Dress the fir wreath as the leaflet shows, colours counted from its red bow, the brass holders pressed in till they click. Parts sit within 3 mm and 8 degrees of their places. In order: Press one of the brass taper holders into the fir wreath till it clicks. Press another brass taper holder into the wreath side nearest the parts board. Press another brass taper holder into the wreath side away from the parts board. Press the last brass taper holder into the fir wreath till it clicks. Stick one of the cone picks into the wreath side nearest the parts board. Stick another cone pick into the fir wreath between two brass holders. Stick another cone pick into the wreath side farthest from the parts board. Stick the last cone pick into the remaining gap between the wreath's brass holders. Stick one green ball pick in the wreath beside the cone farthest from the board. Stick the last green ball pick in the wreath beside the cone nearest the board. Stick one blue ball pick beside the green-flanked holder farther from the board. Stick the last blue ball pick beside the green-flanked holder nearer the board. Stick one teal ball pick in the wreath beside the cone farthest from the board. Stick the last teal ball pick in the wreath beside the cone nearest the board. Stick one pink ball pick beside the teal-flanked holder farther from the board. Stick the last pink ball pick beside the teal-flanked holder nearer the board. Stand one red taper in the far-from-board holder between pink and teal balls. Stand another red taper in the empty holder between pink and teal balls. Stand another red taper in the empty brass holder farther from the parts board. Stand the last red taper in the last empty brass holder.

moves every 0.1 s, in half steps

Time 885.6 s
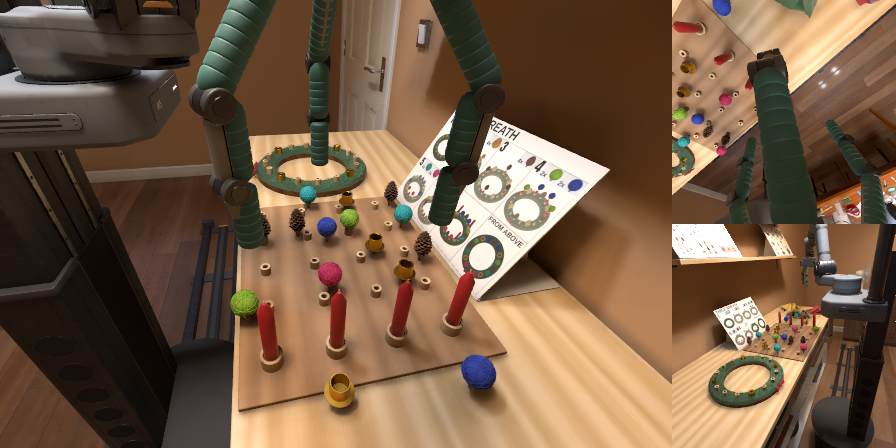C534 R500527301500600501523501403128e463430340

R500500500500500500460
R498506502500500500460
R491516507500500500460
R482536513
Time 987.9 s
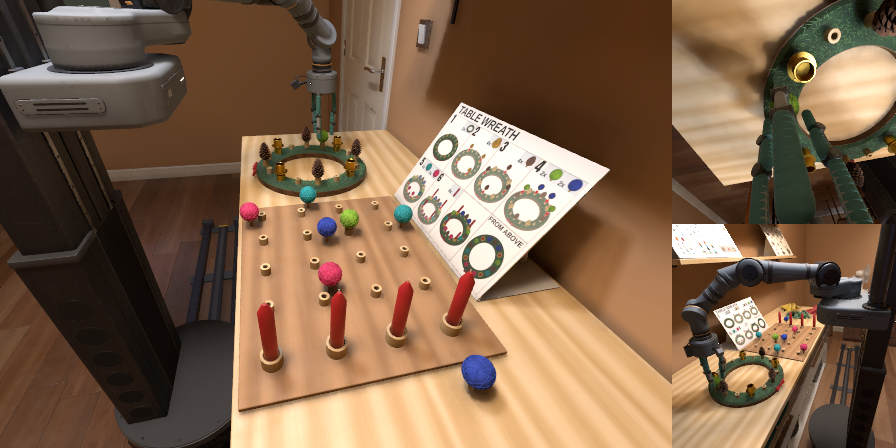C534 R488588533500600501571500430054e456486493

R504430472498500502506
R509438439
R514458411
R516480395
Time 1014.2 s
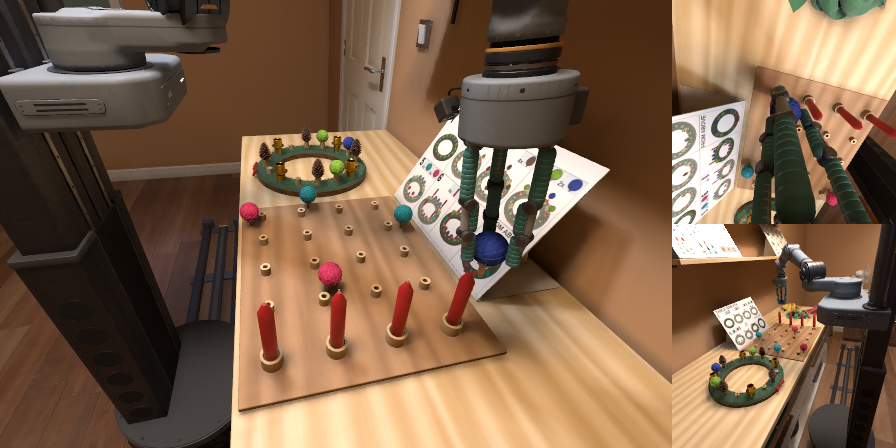C534 R548558332512599490465495406043e493468371

R481506608500508502500e484474589
R481506608500508502500e482482588
R481506610500508502500
R481504610502508500500
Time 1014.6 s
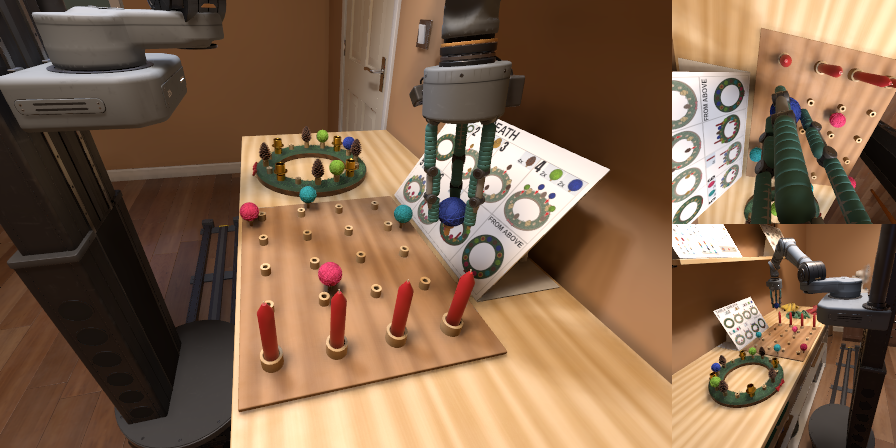C534 R544560356511599489460495409043e489463389

R481504610502510500500
R481504608500510502500
R483506609500508502500
R483506611500508500500
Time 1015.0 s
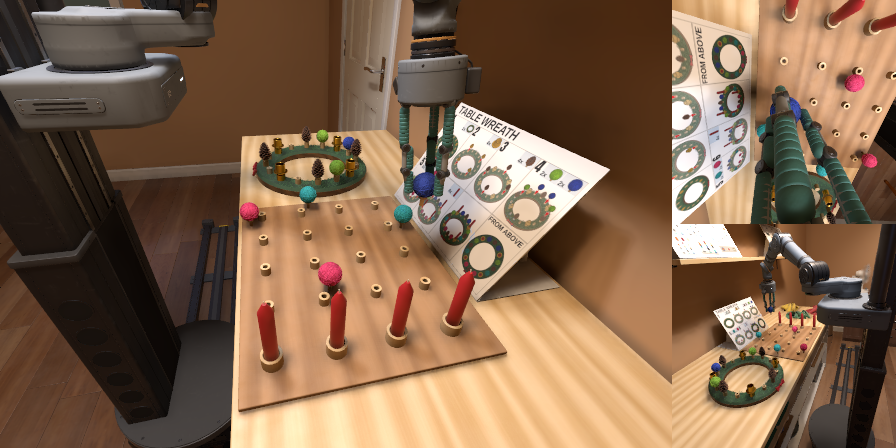C534 R539561379511599489453495412043e484458406

R481504608502508500500
R481504608502508502500
R481504608500508502500
R481506608500508500500
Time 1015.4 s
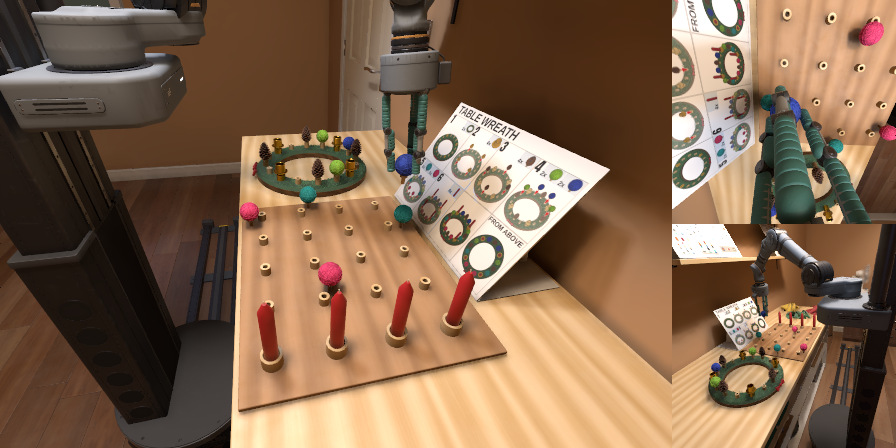C534 R534562402509599488448495415043e480456421

R481504610502508500500
R481504610502508500500e480506566
R481504608500510500500e479508568
R482506606500510500500e482508564
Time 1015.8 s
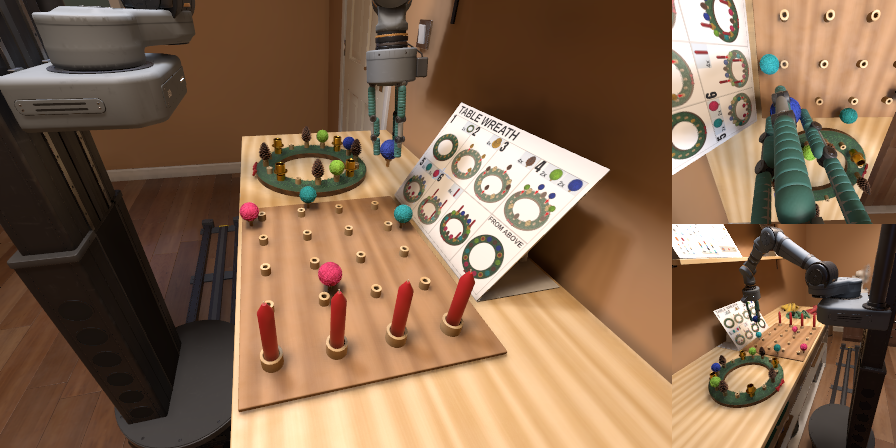C534 R530563426509599488442495418043e475457435

R483504609500508500500e484508564
R483504611502508500500e482510562
R481504608502508500500
R479506608502508500500
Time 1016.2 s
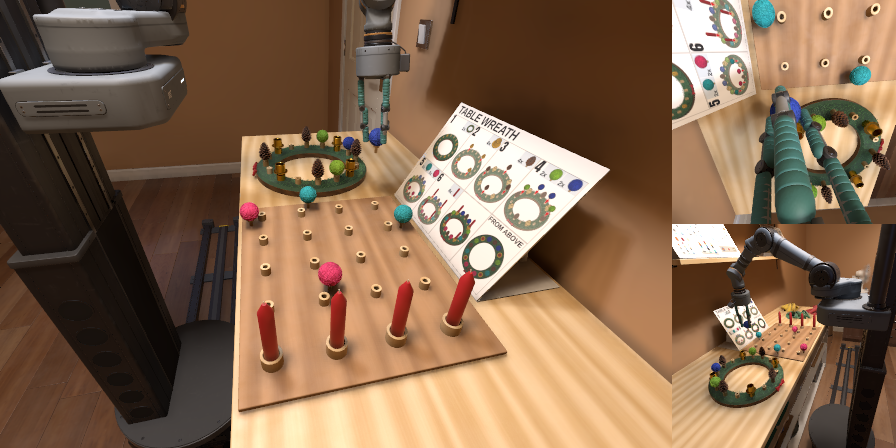C534 R525564450508599487437495422043e471459449

R481504608500508500500
R481504608500508498500
R482508606500508498500
R482516606502508500500
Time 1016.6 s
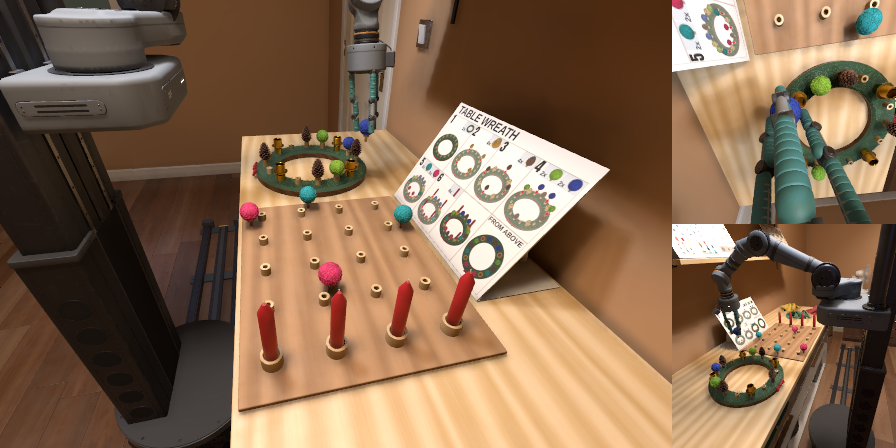C534 R520565473508599486432495427043e468463463

R483528599502510500500
R489550569502510500500
R494566538502508498500
R500558514
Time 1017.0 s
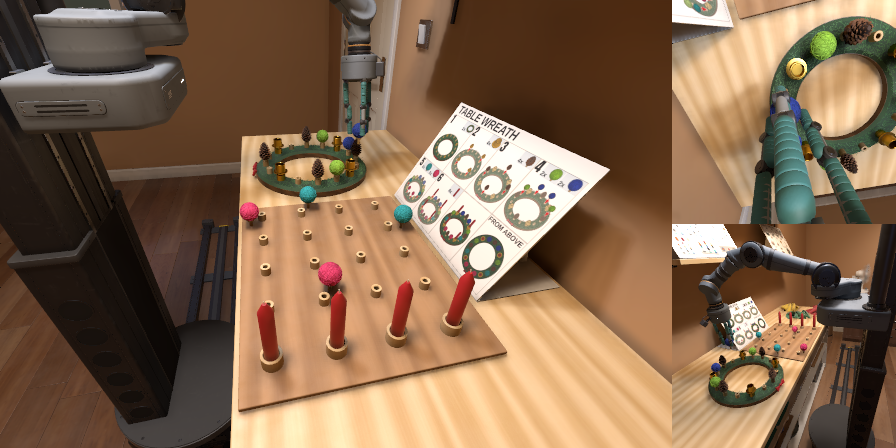C534 R517573488506599485428494431043e469474472

R499536504
R500516500500500500500
hold
hold
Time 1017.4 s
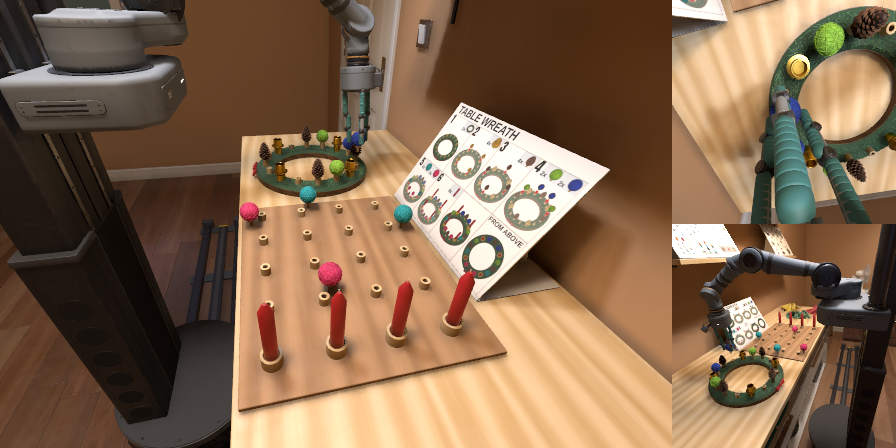C534 R517580489506599486427495432043e470477473

hold
hold
R500512500
R500528500
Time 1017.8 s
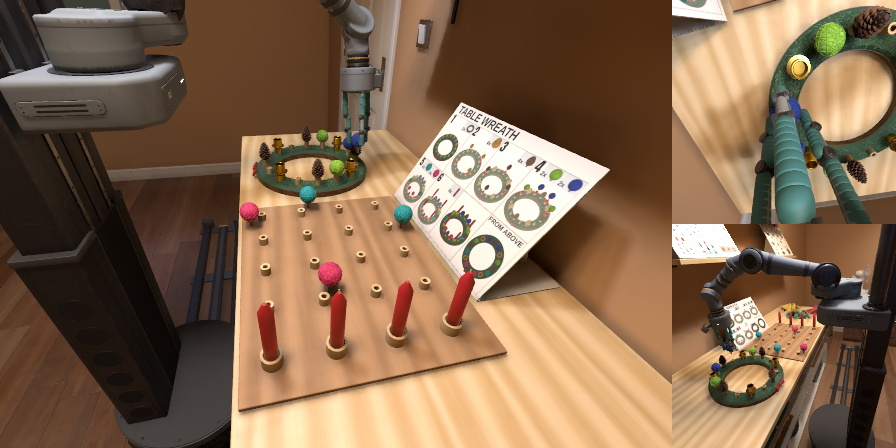C534 R517581489506599486427495432043e470478473

R500542500e500532502
R500548498e504538503
R500540500e506530503
R500528500e500518500
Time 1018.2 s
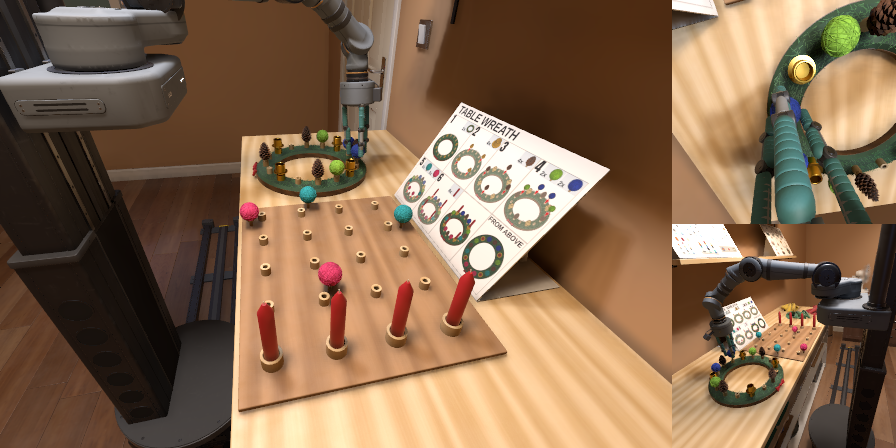C534 R517590489506599486427495432043e471485474

R500524500
R500522500
R500512500
hold
